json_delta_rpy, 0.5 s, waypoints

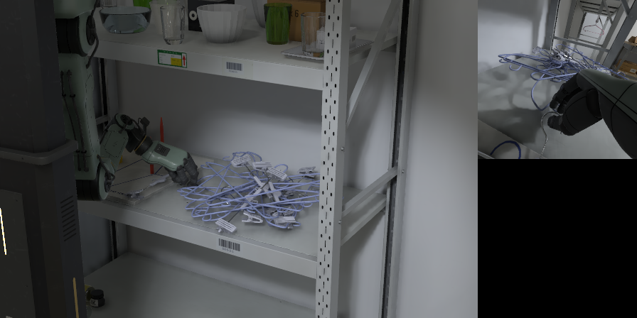R 589 -3 39, 42 -15 -90, -2 -99 15, 15, tips 20 39 149, 31 74 150, 8 73 149, -13 48 80. Base. Camera -1274 -1101 901, 84 41 -35, 44 -90 -1

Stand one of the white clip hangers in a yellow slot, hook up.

{"arm": {"position": {"x": 0.0, "y": 0.0, "z": -0.1}, "grip": 0.01, "thumb": {"thumb_x": 0.0, "thumb_y": 8.0, "thumb_z": -0.4}, "index": {"index_x": 0.0, "index_y": -8.8, "index_z": -0.9}, "middle": {"middle_x": 0.0, "middle_y": -6.2, "middle_z": 0.2}, "ring": {"ring_x": -0.3, "ring_y": 0.0, "ring_z": -0.4}}, "base": {"forward": 0.1, "left": 0.0, "turn_left": 0.0}}
